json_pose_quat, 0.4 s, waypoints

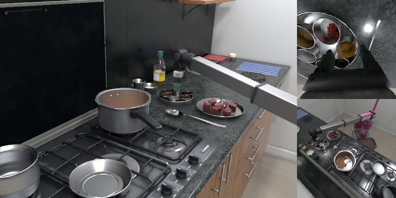R 570 -1081 58, 1 0 -100, -48 -87 -1, 70. Camera 1086 438 622, -20 -90 -38, -98 21 3
{"arm": {"position": [0.570, -1.081, 0.058], "rotation": [0.001, -0.968, 0.250, -0.006], "gripper": 0.070}}

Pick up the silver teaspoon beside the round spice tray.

{"arm": {"position": [0.570, -1.082, 0.043], "rotation": [0.001, -0.967, 0.256, -0.005]}}
